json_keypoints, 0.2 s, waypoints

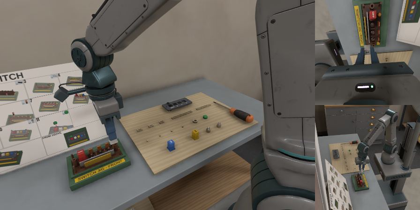R 414 223 968, 0 0 -100, 100 0 0, 17. Camera 14 280 1270, 77 -41 -49, -49 -87 -4
{"arm": {"points": [414.7, 222.9, 1088.1, 396.0, 222.6, 968.2, 432.8, 222.4, 968.1]}}

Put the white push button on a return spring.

{"arm": {"points": [430.9, 266.6, 1082.5, 421.0, 266.8, 962.5, 441.0, 266.7, 962.5]}}
